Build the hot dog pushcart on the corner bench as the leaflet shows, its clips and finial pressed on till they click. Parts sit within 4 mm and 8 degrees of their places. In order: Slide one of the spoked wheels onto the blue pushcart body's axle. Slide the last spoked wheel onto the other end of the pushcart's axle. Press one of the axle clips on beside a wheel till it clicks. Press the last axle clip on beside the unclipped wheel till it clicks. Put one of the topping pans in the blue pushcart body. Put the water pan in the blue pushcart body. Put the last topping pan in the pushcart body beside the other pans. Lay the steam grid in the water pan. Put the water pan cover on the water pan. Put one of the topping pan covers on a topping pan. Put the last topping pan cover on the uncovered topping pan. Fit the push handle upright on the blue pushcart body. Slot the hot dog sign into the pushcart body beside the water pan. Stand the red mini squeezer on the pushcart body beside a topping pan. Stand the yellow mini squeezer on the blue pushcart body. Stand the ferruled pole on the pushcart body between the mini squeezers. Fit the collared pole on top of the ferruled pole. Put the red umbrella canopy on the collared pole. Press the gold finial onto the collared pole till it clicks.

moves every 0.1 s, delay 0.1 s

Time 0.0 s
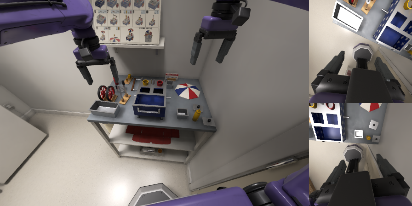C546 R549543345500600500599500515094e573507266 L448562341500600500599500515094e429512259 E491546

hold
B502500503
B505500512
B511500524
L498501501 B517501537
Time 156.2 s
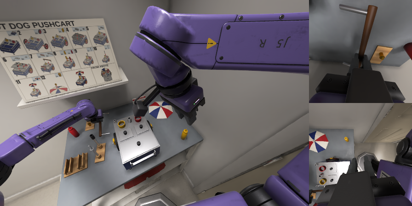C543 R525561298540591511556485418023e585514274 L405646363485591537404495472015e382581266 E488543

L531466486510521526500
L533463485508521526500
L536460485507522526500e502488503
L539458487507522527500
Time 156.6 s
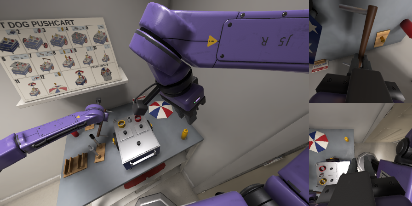C543 R525560298540591511556485418023e585514274 L416633358469578555406466495015e380576264 E488543

L541458489507522527500
L544459494507521527500
L546461498508520528500e519487521
L548465502508519528500e523489524
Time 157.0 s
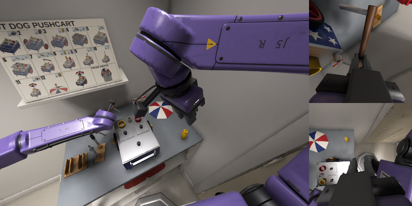C543 R525561298540591511556485418023e585514274 L431619353463560571424437515015e383571267 E488543

L548471503508519528500e525491524
L548477504507520528500e527490523
L549484504507521527500e525491520
L551490505507521526500e528492520
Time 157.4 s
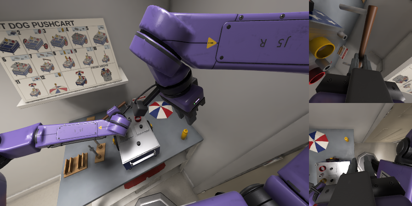C543 R525560298540591511556485418023e585514274 L448608354465540585456413522015e392567276 E488543

L550494506508520524500e529493519
L536498504506514516500e521495513
Le508497505
L504500500
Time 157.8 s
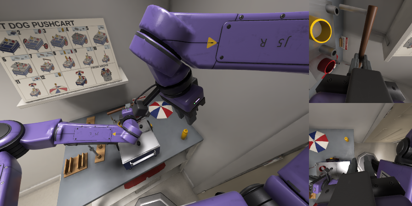C543 R525560298540591511556485418023e585514274 L465605356476523594488403521015e401564282 E488543

hold
hold
hold
hold
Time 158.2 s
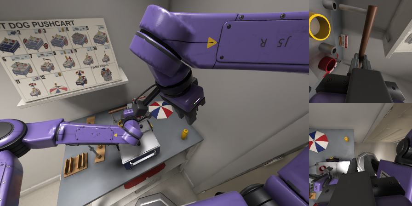C543 R525560298540591511556485418023e585514274 L466605356478522595490403520015e402564283 E488543

L500501500
L500503500
L501505501
L501506501
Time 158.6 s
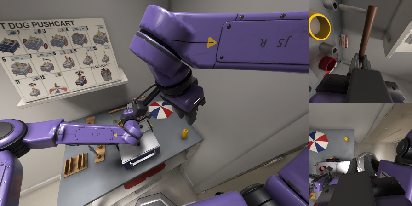C543 R525560298540591511556485418023e585514274 L466605356478522595490403520015e402564283 E488543

L501507500
L500507500
L500507500
L500507500
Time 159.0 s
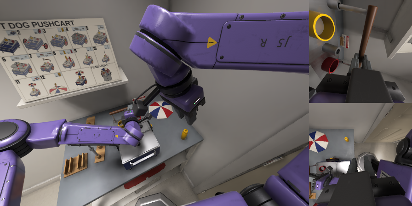C543 R525560298540591511556485418023e585514274 L466608356478522595490403520015e403565283 E488543

L500507499
L500507499
L500506499
L500506500
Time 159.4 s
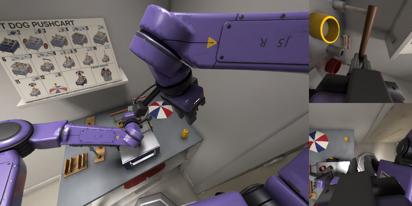C543 R525560298540591511556485418023e585514274 L466610356478522595490403520015e403566284 E488543

L500506500
L500507500
L500505500
L500503500
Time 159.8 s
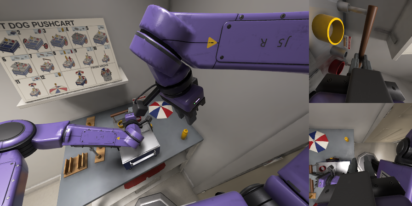C543 R525560298540591511556485418023e585514274 L466613356478522595490403520015e404567284 E488543

L500502500500500500500
hold
hold
L500500500500500500500
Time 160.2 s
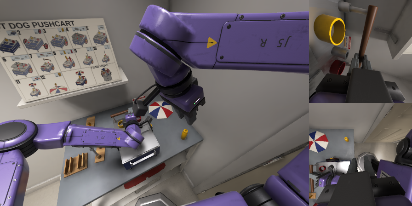C543 R525560298540591511556485418023e585514274 L466613356478521595491402519015e404567285 E488543

hold
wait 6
L500500500500500500510
L500500500500500500507
hold
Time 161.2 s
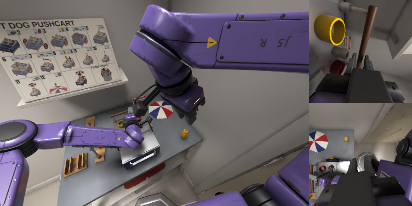C543 R525560298540591511556485418023e585514274 L466613356478521595491402520025e404567284 E488543

hold
L501498497
L503494484499500500500
L505485474e493498496
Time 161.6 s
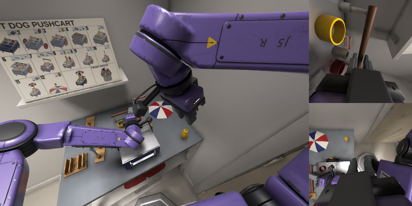C543 R525560298540591511556485418023e585514274 L466613356478521595491402520022e404567284 E488543

L505468477e493490494
L503457487e492482492
L501465496e496483494
L500482499
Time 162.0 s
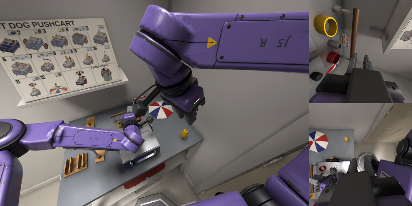C543 R525560298540591511556485418023e585514274 L468602349478522595491403520022e402564283 E488543

hold
hold
hold
L500500500 B500500501
B500500507
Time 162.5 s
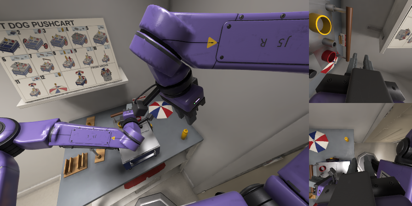C543 R525560298540591511556485418023e585514274 L468599349478522595491403520022e401561282 E488543

B500500518
B500500531
R498500500 L498500500 B500500543
B500500553
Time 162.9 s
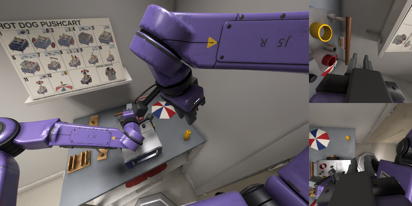C543 R525560298540591511556485418023e585514274 L468599349478522595491403520022e401561282 E488543

L498500499 B500500562
B500500569
L499500499 B500500574
R499500500 B500500576
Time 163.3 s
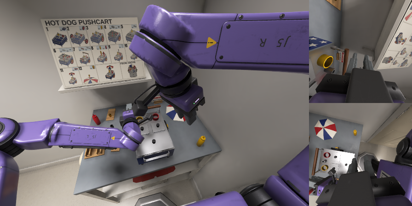C543 R525560298540591511556485418023e585514274 L467599349478522595491403520022e401561281 E488543

B500500578
B500500577
B500500574
B500500569
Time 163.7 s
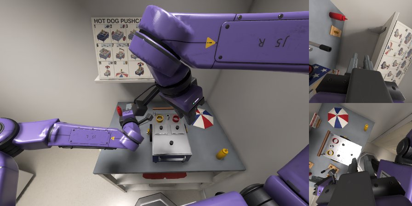C543 R525560298540591511556485418023e585514274 L467599349478522595491403520022e401561281 E488543

B500500562
B500500553
B500500544
L501500500 B500500533
